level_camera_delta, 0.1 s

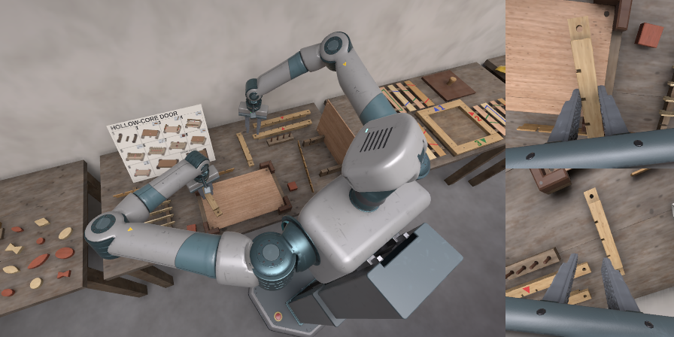R 18 945 800, 0 100 0, -98 0 18, 40. L -185 984 467, 0 100 1, -84 0 -55, 27. Base. Camera 1904, 2 85 52, 100 -2 0

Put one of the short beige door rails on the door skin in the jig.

R500500500500500500500 L494514464499527500473 B500500500
